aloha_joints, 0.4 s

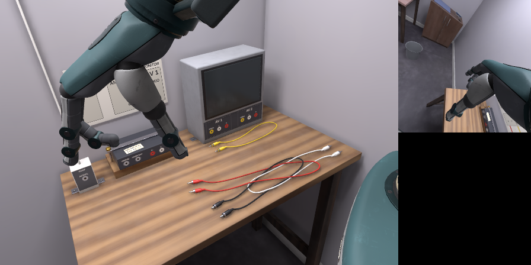R joints -35 -17 133 28 1, 366 235 409, 0 1 -100, 82 57 0, 80, tips 15 -12 123, 18 106 124, 4 61 110. Torso joints 717. Camera 151 368 568, 54 -66 -52, -80 -59 -8
[-0.614, -0.301, 2.316, 0.481, 0.012, 0.84, 0.015, -0.012, 0.123, 0.018, 0.106, 0.124, 0.004, 0.061, 0.110, 0.717]

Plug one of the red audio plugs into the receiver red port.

[-0.614, -0.302, 2.316, 0.482, 0.012, 0.74, 0.015, -0.012, 0.123, 0.016, 0.106, 0.124, 0.006, 0.044, 0.075, 0.717]
